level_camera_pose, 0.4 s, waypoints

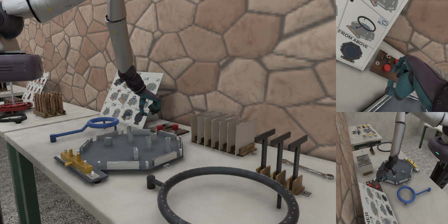R -89 285 1198, -1 100 -1, 81 1 59, 11, tips 18 28 107, 18 65 108, 6 43 74, -10 40 66, -22 39 60. Base. Camera 1189, 0 22 98, 100 2 0
R478571550499600499581501559011t500500500i500500500m500500500r500500500l500500500 B500500500

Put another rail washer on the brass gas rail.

R483579567500600500553500585012
